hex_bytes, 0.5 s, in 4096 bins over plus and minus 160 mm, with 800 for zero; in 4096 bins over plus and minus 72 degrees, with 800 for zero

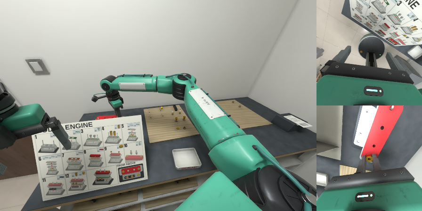R -249 414 520, 0 100 1, -62 0 78, 20. L -293 240 146, 0 100 0, 85 0 53, 110. Base. Head -32 33. Camera 557, 0 55 84, 100 0 0

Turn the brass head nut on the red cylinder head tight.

80380380480F7FBE71FFF800800800800800800000800800800800800
